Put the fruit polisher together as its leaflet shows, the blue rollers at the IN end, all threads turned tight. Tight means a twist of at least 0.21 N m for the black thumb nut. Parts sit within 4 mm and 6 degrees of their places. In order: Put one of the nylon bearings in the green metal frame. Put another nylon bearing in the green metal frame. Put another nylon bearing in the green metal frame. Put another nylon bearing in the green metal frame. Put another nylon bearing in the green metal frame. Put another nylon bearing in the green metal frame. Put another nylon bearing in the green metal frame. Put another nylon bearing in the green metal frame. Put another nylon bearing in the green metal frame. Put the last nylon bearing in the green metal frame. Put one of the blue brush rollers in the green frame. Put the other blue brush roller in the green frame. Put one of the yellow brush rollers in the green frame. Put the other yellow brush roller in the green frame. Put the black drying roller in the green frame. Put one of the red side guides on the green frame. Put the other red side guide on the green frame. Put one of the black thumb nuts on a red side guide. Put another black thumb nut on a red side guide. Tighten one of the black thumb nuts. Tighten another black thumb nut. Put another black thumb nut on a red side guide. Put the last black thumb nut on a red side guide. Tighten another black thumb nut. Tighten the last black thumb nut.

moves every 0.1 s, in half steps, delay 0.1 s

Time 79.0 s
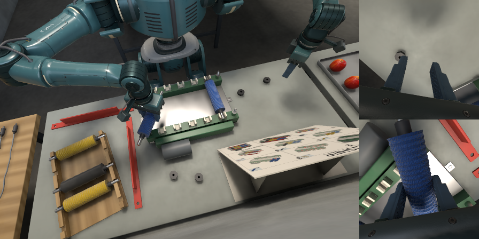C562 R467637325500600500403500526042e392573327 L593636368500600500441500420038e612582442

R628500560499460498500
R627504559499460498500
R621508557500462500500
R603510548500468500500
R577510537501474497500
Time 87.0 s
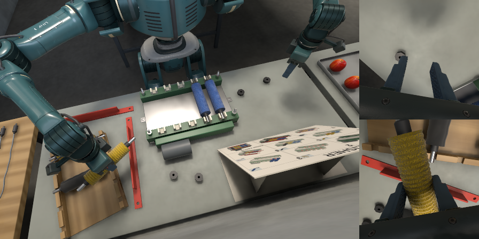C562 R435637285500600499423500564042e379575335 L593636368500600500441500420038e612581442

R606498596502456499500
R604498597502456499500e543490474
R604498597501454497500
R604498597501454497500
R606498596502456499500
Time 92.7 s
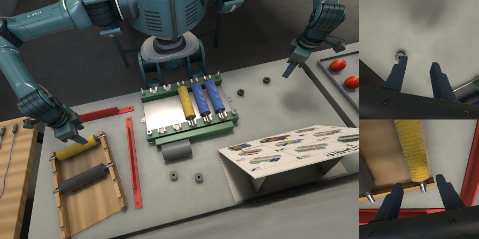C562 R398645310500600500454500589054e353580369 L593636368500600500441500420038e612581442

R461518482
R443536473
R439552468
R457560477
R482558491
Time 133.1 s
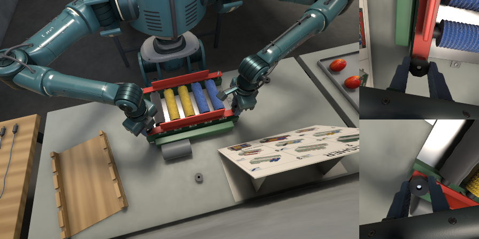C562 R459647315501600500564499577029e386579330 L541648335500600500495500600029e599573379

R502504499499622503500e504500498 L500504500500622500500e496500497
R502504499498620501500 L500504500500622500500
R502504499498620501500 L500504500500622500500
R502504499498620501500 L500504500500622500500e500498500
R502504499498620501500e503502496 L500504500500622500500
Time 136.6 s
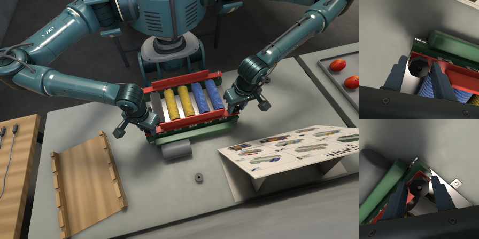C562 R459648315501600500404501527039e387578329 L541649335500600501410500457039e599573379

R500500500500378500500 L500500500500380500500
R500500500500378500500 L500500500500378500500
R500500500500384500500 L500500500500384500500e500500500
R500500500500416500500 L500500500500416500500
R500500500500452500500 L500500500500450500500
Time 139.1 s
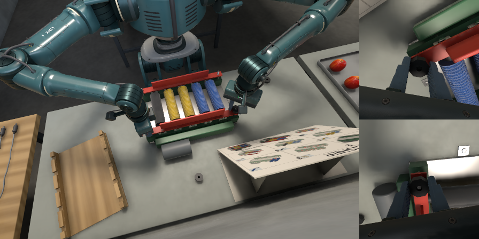C562 R459648315500600500474500597029e387578329 L541649335500600500417500556029e599573379

R502502499499622498500 L500500500501622502500
R502502499500622500500e502498499 L500500500502622499500e503500501
R502502499500622500500 L500500500502622499500
R502502499499622498500 L500500500502622499500e500494500
R502502499497622499500e503502501 L500500500502622499500
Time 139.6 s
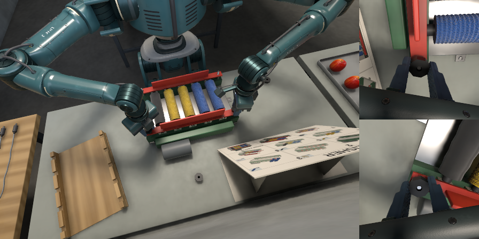C562 R459648315501600500576499565029e386579330 L541649335500600500514500599029e599573379

R501502497500620500500 L500500500502622499500
R501502497500622500500 L500500500502622499500
R501502497498622501500 L500500500502622499500e499498498
R501502497498622501500 L500500500502622499500
R501502497498622501500e501498497 L500500500502622499500
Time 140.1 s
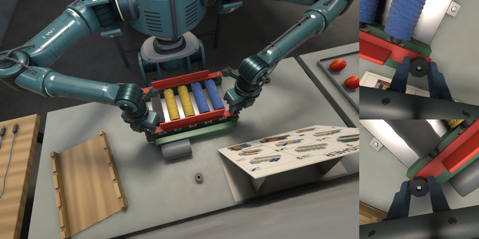C562 R459648315501600500592499461029e386580330 L541649335500600500595500530029e599573379

R501502497498622501500 L500500500500622500500
R501502497500616500500 L500500500500616500500e500498500
R499502498500586500500 L500500500500584500500
R499500498498550501510 L500500500500548500510
R499500498500522500500 L500500500500522500500
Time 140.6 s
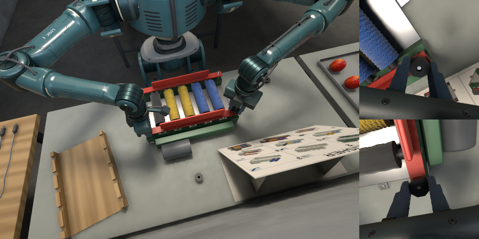C562 R459648315501600500522499402029e386581330 L541649335500600501581501441029e599573379

R500502500500506500500
hold
R501500502500492500500 L500500500500492500500
R500498500500450500500 L500500500500450500500
R500500500500404500500 L500500500500404500500e496496497
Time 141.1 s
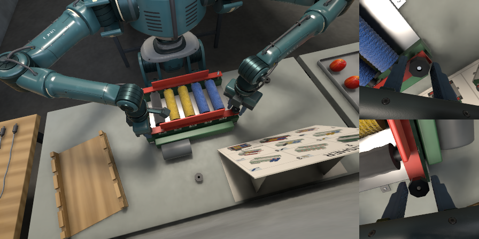C562 R459648315501600499522499403039e386581330 L541649335500600501581501441039e599573379

R500500500500382500500 L500500500500382500500
R500500500500380500500e502494499 L500500500500380500500
R500500500500378500500 L501502502500378500500
R500500500500378500500 L500500500500378500500e500498500
R500500500500378500500 L500500500500378500500
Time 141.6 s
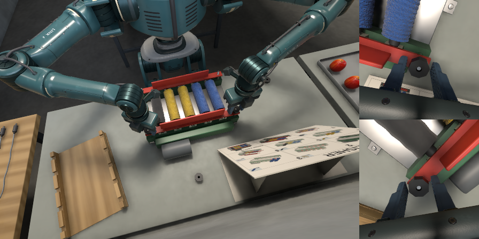C562 R459648315501600500596499473039e386580330 L541649336500600500590500543039e599573379

R500500500500378500500e500492500 L499500498500378500500
R500500500500378500500 L500500500502378499500
R502500499500378500500 L500500500502378499500e499496498
R500500500500378500500 L500500500500378500500
R500500500500380500500 L500500500499378498500
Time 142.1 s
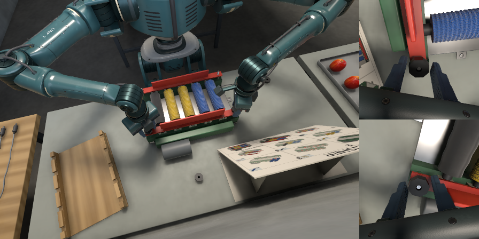C562 R460648315501600500566499575039e386579330 L541649335500600501500499600039e599573379

R500500500500380500500e500494500 L500500500500380500500e500500500
R500500500500378500500 L500500500500380500500
R500500500500378500500 L500500500500378500500e500498500
R500500500500378500500 L500500500500378500500
R500500500500378500500 L500500500500378500500e496496497
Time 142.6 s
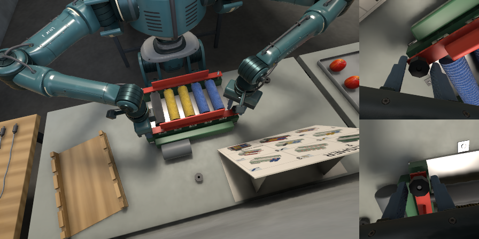C562 R459648315501600500461500592039e387579329 L541649335500600501410500544039e599573379

R500500500500378500500 L500500500500378500500
R500500500500378500500e500494500 L500498500500378500500
R500500500500380500500 L500500500500378500500
R500500500500380500500 L500500500500380500500e500498500
R500500500500378500500 L500500500500378500500
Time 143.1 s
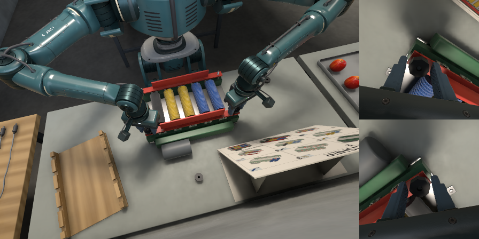C562 R459648315501600500400501505039e387578329 L541649335500600501422500438039e599573379

R500500500500378500500 L500500500500378500500
R500500500501384502500 L500502500500384500500e500498500
R500500500501416502500 L500500500500416500500
R500500500500450500500 L500500500500452500500
R500500500500478500500 L500500500500478500500
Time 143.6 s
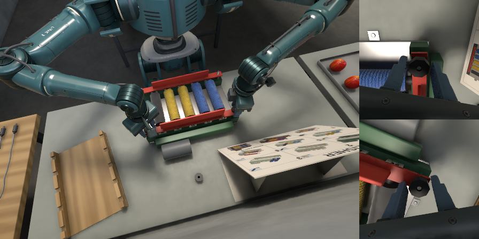C562 R459648315500600500437500422039e387578329 L541649335500600501504501400039e599573379

R500500500
hold
hold
R500500500500500500479 L500500500500500500479
hold
hold
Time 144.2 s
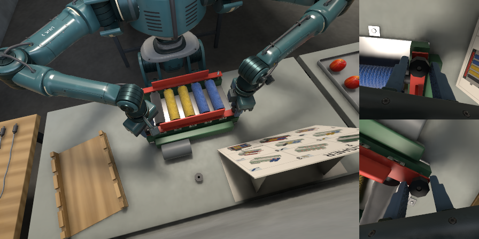C562 R459648315500600500442500419031e387578329 L541649335500600501510501400031e599573379

hold
hold
hold
R500500500500526500500 L500500500500528500500
R500500500500574500500e500494500 L500500500500576500500
R500500500500610500500 L500500500500608500500
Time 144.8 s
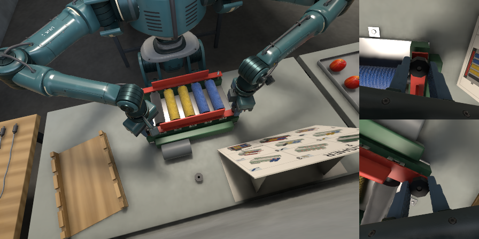C562 R459648315500600500436500423029e387578329 L541649335500600501502501400029e599573379

R500500500500620500500 L500500500500618500500e500498500
R500500500500622500500 L500500500500622500500
R500500500498622501500 L500500500500622500500
R500500500498622501500e500498500 L500500500500622500500e500494500
R500500500500622500500 L500500500500622500500
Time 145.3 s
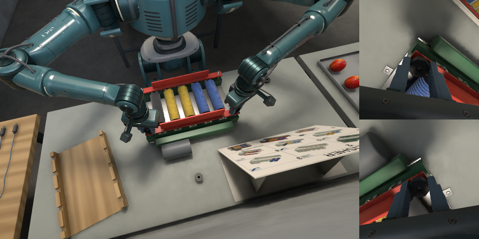C562 R459648315501600500402501519029e387579329 L541649335500600501414500449029e599574379

R503500501500622500500 L500500500500622500500
R503500501498622501500 L500500500500622500500
R502500499500622500500e502498499 L500500500500622500500e500498500
R502500499500622500500 L500500500500622500500
R502500499500622500500 L500500500500622500500
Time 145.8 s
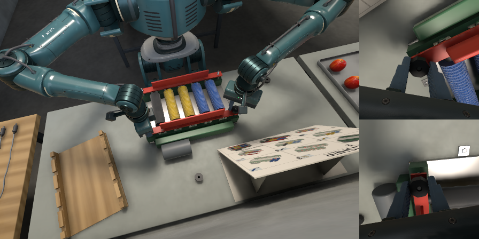C562 R459648315501600500474500597029e386579330 L541649335500600500417500556029e599573379

R502500499500622500500 L500500500500622500500e496496497
R502500499500620500500 L500500500500622500500
R502500499500620500500e499502498 L500500500500622500500
R502500499500622500500 L500500500502622499500
R501500497500622500500 L500500500502622499500
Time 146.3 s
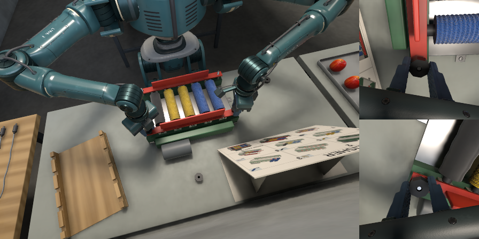C562 R459648315501600500575499566029e386580330 L541649335500600500514500599029e599573379

R501500497500622500500e502500499 L500500500502622499500e500496500
R501500497498622501500 L500500500502622499500
R501500497500622500500 L500500500502622499500
R501500497500622500500 L500500500502622499500e499498498
R501500497500624500500 L500500500502622499500
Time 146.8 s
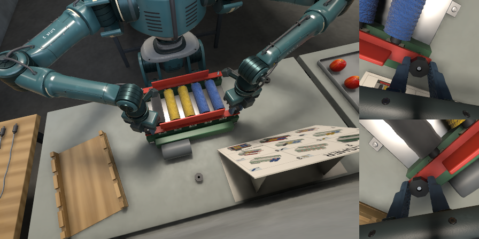C562 R459648315501600500592499461029e386581330 L541649335500600500595500530029e599573379

R501500497500624500500e504500498 L500500500500622500500
R499500498500602500500 L500500500500602500500
R499500498500566500500 L500500500500566500500
R499500498500534500510 L500500500500534500510
R499500498500514500500
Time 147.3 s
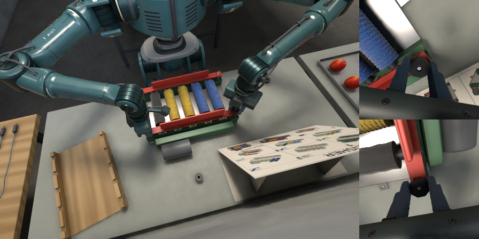C562 R459649315501600500522499402029e386581330 L541649335500600501581501441029e599573379

hold
L500500500500500500500
R500500500500472500500 L500500500500474500500e500496500
R500500500500424500500 L500500500500426500500
R500500500500392500500 L500500500500390500500e496496497
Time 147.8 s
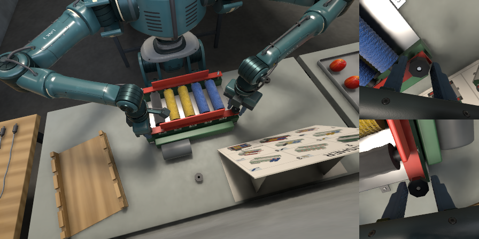C562 R459649315501600500523499403039e386581330 L541649335500600501581501442039e599573379

R501500502500380500500e502494499 L500500500500380500500
R500500500500378500500 L500500500500380500500
R500500500500378500500 L501500502500378500500
R500502500500378500500e502494499 L500500500502378499500e499500498
R500500500500378500500 L500500500500378500500
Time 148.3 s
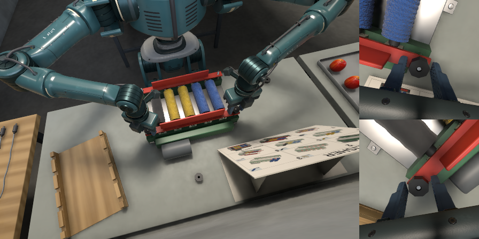C562 R459649315501600500596499473039e386581330 L541649335500600500590500543039e599573379

R500500500500380500500 L500500500500378500500
R500500500500380500500 L500500500500378500500e500498500
R500500500500378500500 L499500498500378500500
R500500500500378500500e502492499 L500500500500378500500
R500500500500378500500 L501500502502378499500
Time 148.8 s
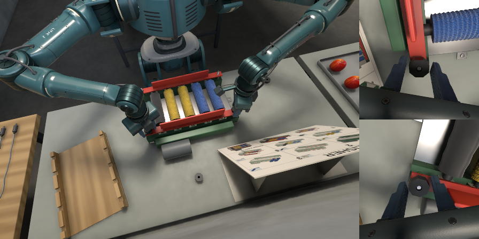C562 R459649315501600500566499575039e386580330 L541649335500600500500500600039e599573379

R500498500500378500500 L500500500500378500500e496494497
R500500500500378500500 L499500498500378500500
R500500500500378500500 L500500500500380500500
R500500500500378500500e500494500 L501500502500380500500
R500500500500378500500 L500500500500378500500
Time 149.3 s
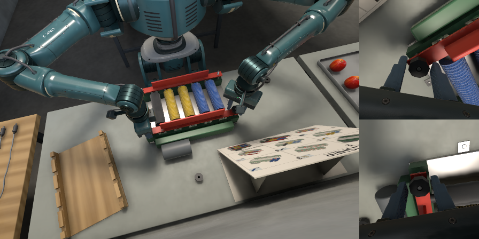C562 R459649315501600500461501592039e387579329 L541649335500600501410500544039e599573379

R500500500500378500500 L500500500500378500500e500496500
R500500500500378500500 L500500500500378500500
R500500500500380500500 L500500500500378500500
R500500500501380502500e504494498 L500500500500378500500e500500500
R500500500501378502500 L500500500500380500500
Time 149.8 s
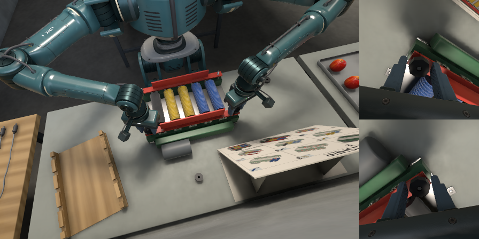C562 R459649315501600499400501505039e386578329 L541649335500600501422500438039e599574379

R500500500500378500500 L500500500500380500500
R500500500500398500500 L500500500500398500500e500500500
R500500500500434500500 L500500500500434500500
R500500500500466500500 L500500500500466500500
hold
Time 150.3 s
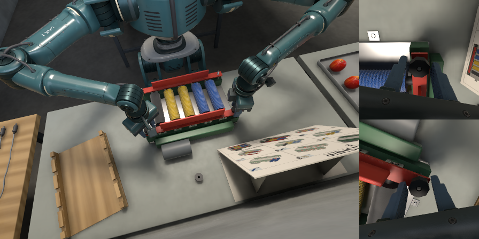C562 R459649315501600499437500422039e387578329 L541649335500600501504501400039e599573379

hold
L500500500500500500500
hold
hold
R500500500500500500479 L500500500500500500479
hold
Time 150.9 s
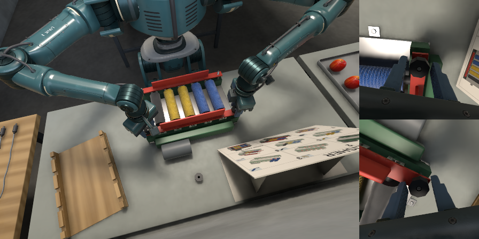C562 R459649315501600499442500419038e387578329 L541649335500600501510501400039e599573379

hold
hold
R500500500500526500500 L500500500500528500500
R500500500500574500500e502496499 L500500500500574500500e500496500
R500500500500608500500 L500500500500608500500
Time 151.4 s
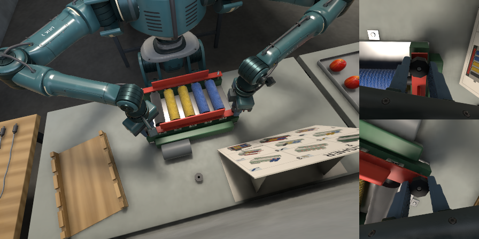C562 R459649315501600499431500428029e387578329 L541649335500600501495501400029e599574379

R500500500500620500500 L500500500500620500500
R500500500500622500500 L500500500500622500500e500500500
R500500500500622500500e500500500 L500500500500622500500
R500500500500622500500 L500500500500622500500
R500500500500622500500 L500500500500622500500
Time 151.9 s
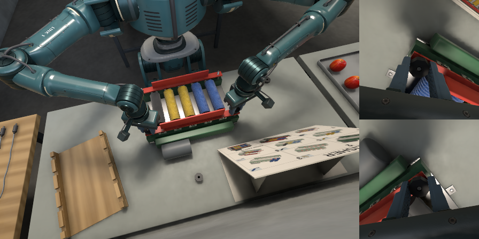C562 R459649315501600500404501530029e387578329 L541649335500600501409500460029e599573379

R502500499500622500500e500500500 L500500500500622500500e500498500
R502500499500622500500 L500500500500622500500
R502500499500622500500 L500500500500622500500e496496497
R502500499500622500500 L500500500500622500500
R502500499500622500500e498502501 L500500500500622500500
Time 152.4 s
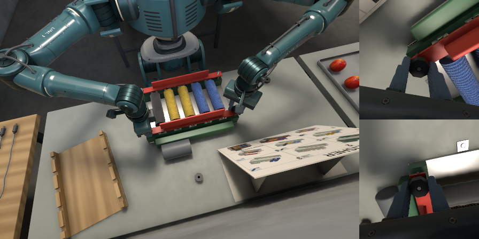C562 R459649315501600500485500599029e386579329 L541649335500600500424500565029e599573379

R502500499500622500500 L500500500500622500500
R502500499500622500500 L500500500500622500500e500496500
R502500499498622501500 L500500500500622500500
R502500499498622501500 L500500500500622500500
R502500499498622501500e502500499 L500500500500622500500e496498497
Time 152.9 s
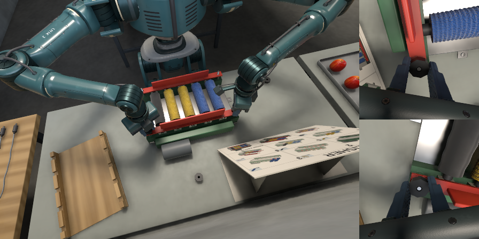C562 R459649315501600500583499556029e386580330 L541649335500600500525500597029e599573379

R501500497498620501500 L500500500500622500500
R501500497498620501500 L500500500500622500500
R501500497498622501500e502500499 L500500500500620500500e500498500
R501500497500622500500 L500500500500622500500
R501500497500622500500 L500500500500622500500
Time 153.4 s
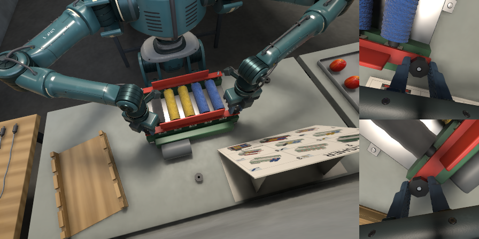C562 R459649315501600500587499450029e386581330 L541650335500600500598500519029e599573379

R501500497500622500500 L500500500500622500500e500498500
R499500498500602500500 L500500500500602500500
R499500498500566500500 L500500500500566500500
R499500498500534500510 L500500500500534500510
R499500498500514500500
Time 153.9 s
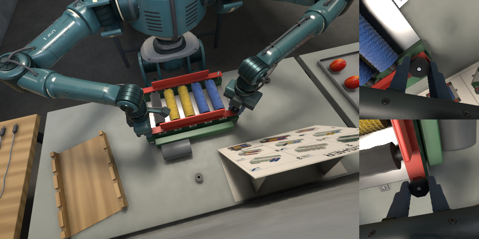C562 R459649315501600499520499402029e386582330 L541650335500600501579501439029e599573379

hold
hold
R501500502500472500500e504492498 L500500500500474500500
R501500502500426500500 L500500500500426500500
R500500500500392500500 L500500500500390500500e496498497
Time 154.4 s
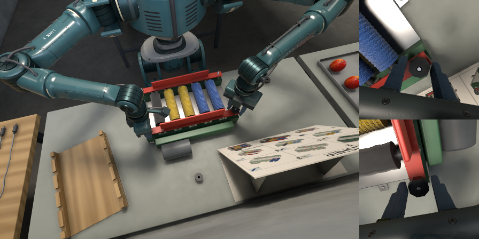C562 R459649315501600499530499405039e386582330 L541650335500600501585501448039e599573379

R500500500500380500500 L500500500500380500500
R500500500500378500500 L500500500500378500500
R500500500500378500500e502492499 L500500500500378500500e500496500
R500500500500378500500 L500500500500378500500
R500500500500378500500 L500500500502378499500
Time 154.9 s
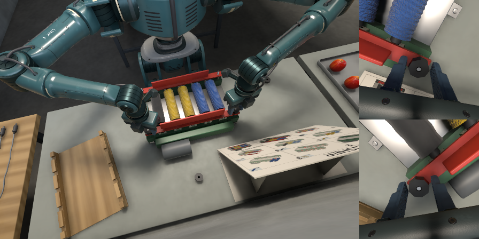C562 R459649315501600500599499484039e386581330 L541649335500600500585500553039e599573379

R500500500500378500500 L500502500502378499500
R502500499500378500500e502492499 L500500500499380498500e499500498
R500500500500378500500 L500500500499380498500
R500500500500378500500 L500500500500378500500e500498500
R500500500500378500500 L500500500500378500500
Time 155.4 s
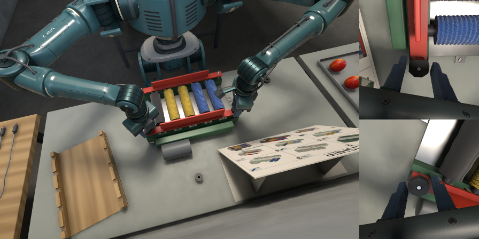C562 R459649315501600500557500582039e387579329 L541650335500600501489499599039e599573379

R500500500500378500500 L499498498500378500500e500496500
R500500500500378500500 L500500500500378500500
R500500500500380500500e500492500 L500500500500378500500e500498500
R500500500500380500500 L500500500500378500500
R500500500500378500500 L500500500500378500500
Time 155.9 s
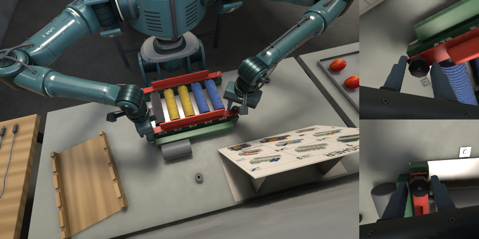C562 R459649315501600500451501587039e387579329 L541650335500600501406500533039e599573379

R500500500500378500500 L500500500499378498500e500498500
R500500500500378500500 L500500500499380498500
R500500500500392500500e500494500 L500500500500392500500
R500500500500416500500 L500500500500414500500
R500500500501446502479 L500500500500446500479
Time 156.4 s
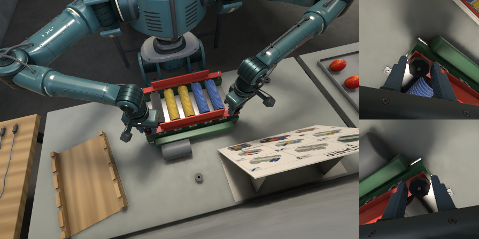C562 R459649315501600499400501501039e387578329 L541650335500600501424501435039e599574379

R500500500501476502500 L500500500500476500500
R500500500500494500500 L500500500
hold
hold
hold
R500500500500526500500 L500500500500526500500e500494500
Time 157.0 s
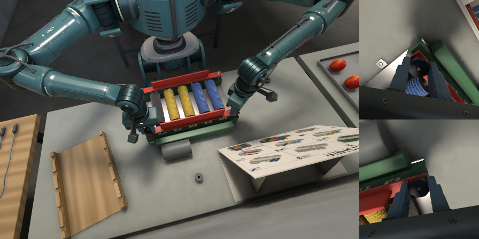C562 R459649315500600500401500484029e387578329 L541650335500600501437501423029e599574379

R500500500500572500500 L500500500500572500500
R500500500500606500500 L500500500500606500500
R500500500499618498500e496498502 L500500500500616500500e500498500
R502500499499620498500 L500500500501618502500
R502500499499620498500 L500500500501618502500
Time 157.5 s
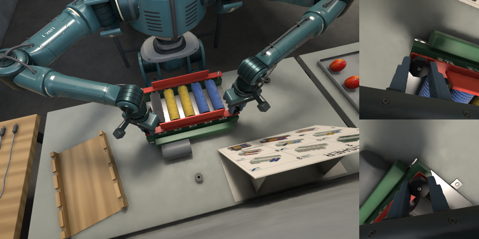C562 R459649315500600500413500549029e387578329 L541650335501600501402501479029e599573378

R502500499499620498500 L500500500501618502500e501500502
R502500499499620498500e498502501 L500500500501618502500
R502500499498620501500 L500500500501618502500
R502500499498618501500 L500500500503616501500
R502500499497618499500e500502500 L500500500503616501500e500504500
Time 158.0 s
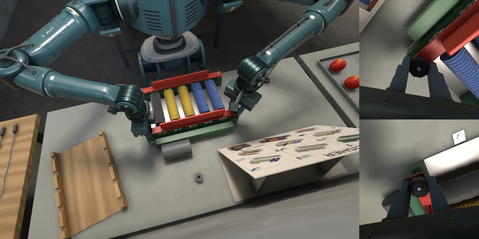C562 R459649315501600500504500600029e386579329 L541650335500600500436500577029e599573379

R502500499497620499500 L500500500503618501500
R502500499498620501500 L500500500503618501500e500496500
R502500499498620501500 L500500500502618499500
R501500497498620501500e499500498 L500500500502618499500
R501500497498620501500 L500500500502618499500
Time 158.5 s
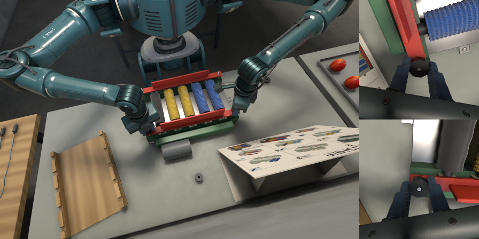C562 R459649315501600500591499542029e386581330 L541650335500600500537500593029e599573379

R501500497498620501500 L500500500502618499500e499498498
R501500497498620501500 L500500500502618499500
R501500497498598501500 L500500500502598499500
R501500497500562500500e504496498 L500500500502562499500e495494496
R501500497500530500500 L500500500500530500500
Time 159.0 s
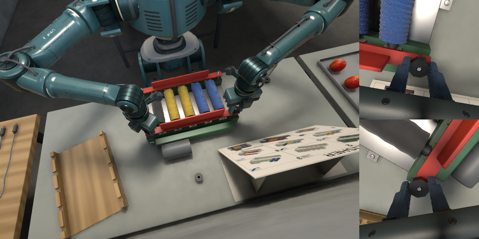C562 R459649315501600500582499443029e386582330 L541650335500600500599500517029e599574379

hold
hold
R499500498500504500510 L500500500500504500510
hold
hold
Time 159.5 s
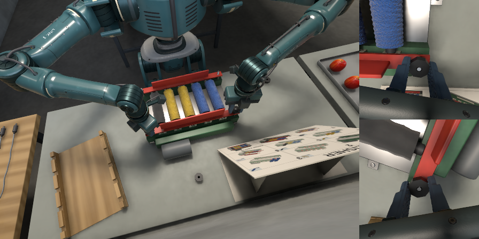C562 R459649315501600500574499433030e386581330 L541650335500600501600500504029e599573379

R500500500
R500496500 L500498500500500500500
R502482499 L501482502
R504464495500496500507 L505464504500496500507
R516450487498482501500 L514452515500482500500
